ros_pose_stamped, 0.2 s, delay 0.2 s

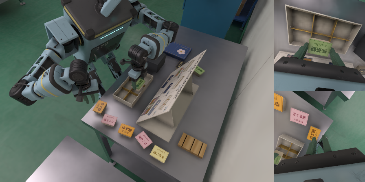R 407 -338 967, 2 0 -100, -49 -87 -1, 20. L 466 -66 933, 1 1 -100, -24 97 1, 71. Base. Camera 915 -496 1677, -44 41 -80, 68 73 0
right_pose: {position: {x: 0.4070, y: -0.3383, z: 0.9666}, orientation: {x: -0.967, y: 0.254, z: -0.010, w: 0.003}}
right_gripper: {position: 0.0204}
left_pose: {position: {x: 0.4657, y: -0.0663, z: 0.9326}, orientation: {x: -0.123, y: 0.992, z: 0.005, w: 0.005}}
left_gripper: {position: 0.0712}
base: {forward: 0.0000, left: 0.0000, turn_left: 0.000}

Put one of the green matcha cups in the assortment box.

right_pose: {position: {x: 0.4070, y: -0.3384, z: 0.9663}, orientation: {x: -0.967, y: 0.254, z: -0.010, w: 0.003}}
left_pose: {position: {x: 0.4636, y: -0.0642, z: 0.9200}, orientation: {x: -0.128, y: 0.992, z: 0.002, w: 0.001}}
left_gripper: {position: 0.0653}
base: {forward: 0.0001, left: 0.0001, turn_left: 0.000}
